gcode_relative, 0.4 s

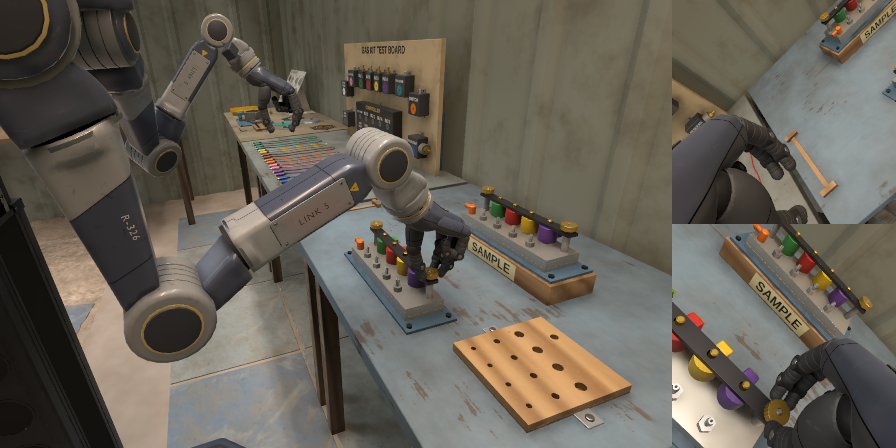R 501 -121 84, -1 0 -100, 98 22 -1, 17, tips 15 31 124, 24 63 125, 6 62 125, -9 40 59, -21 40 53. L 375 346 253, 0 0 -100, -98 17 0, 32, tips 15 -23 124, 23 -71 126, 6 -70 125, -10 -41 66, -21 -39 59. Base. Camera 192 -610 425, 28 87 -41, 94 -33 -5

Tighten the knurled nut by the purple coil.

T1 G91 G1 X-0.4 Y0.8 Z-0.3 A0.2 B0.1 C-45.6 S1.6
T1 M100 (ring) -0.9 1.6 -2.8
T1 M100 (little) 0.2 0.8 -1.3
T2 G91 G1 X0.0 Y0.0 Z0.0 A0.0 B0.0 C0.0 S32.0
